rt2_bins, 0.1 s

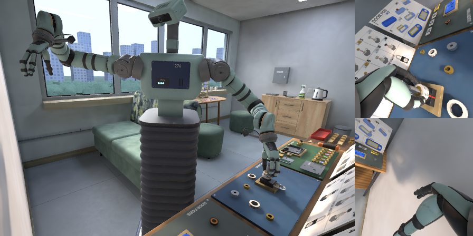R 358 -431 399, 0 0 -100, 100 0 0, 81, tips 13 -10 103, 18 89 104, 3 90 105. L 356 401 59, 0 0 -100, -99 -12 0, 25, tips 13 -20 104, 21 -57 106, 5 -57 105. Base. Camera 989 58 421, -97 -2 -25, -3 100 4

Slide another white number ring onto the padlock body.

0 128 128 128 128 128 128 0 128 128 128 128 128 128 128 128 128 128 128 128 128 128 128 224 128 131 129 128 127 129 128 127 129 128 128 128
